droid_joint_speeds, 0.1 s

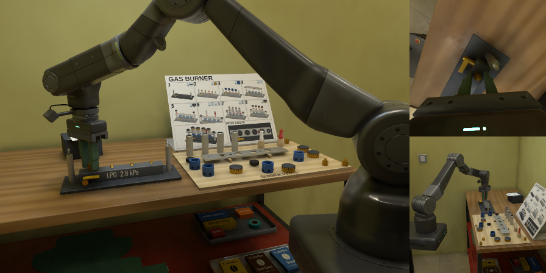R joints -66 62 47 0 71 -75, 397 597 57, 0 0 -100, 63 78 0, 27. Torso joints 435. Base. Camera -409 337 325, 97 -6 -24, -6 -100 -1

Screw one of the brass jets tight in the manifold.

[-0.01, 0.02, -0.02, 0.00, 0.01, 0.01, 0.92, 0.000, 0.000, 0.000, 0.00]
